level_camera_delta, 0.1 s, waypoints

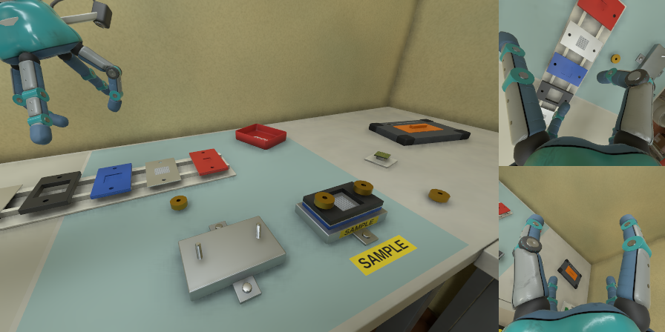R 339 -221 229, -40 24 89, 90 -7 43, 126, tips 0 -73 123, 72 0 123, 0 72 123, -72 0 123. L -224 83 300, 22 97 11, 96 -24 16, 59, tips 0 36 117, 95 0 109, 0 -36 117, -95 0 109. Base. Head -6 29. Camera 220, 0 48 88, 100 0 0

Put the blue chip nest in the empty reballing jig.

R500500500 L489538511485475521499t500500500i502500499m500500500r498500499 B500500500 E497498
